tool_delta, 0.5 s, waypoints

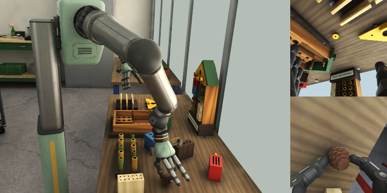R 107 620 817, 17 95 -26, 54 -31 -78, 36, tips 0 -27 146, 23 101 130, 0 26 147, -23 101 130. L -56 463 1542, 35 90 -25, 57 0 82, 126, tips 0 76 145, 23 -74 147, 0 -74 147, -23 -74 147. Base. Camera 659, 1 33 94, 100 -4 0

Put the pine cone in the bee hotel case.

R500507477500500500484t500510496i500487510m500483494r500487510 L500500500 B500500500
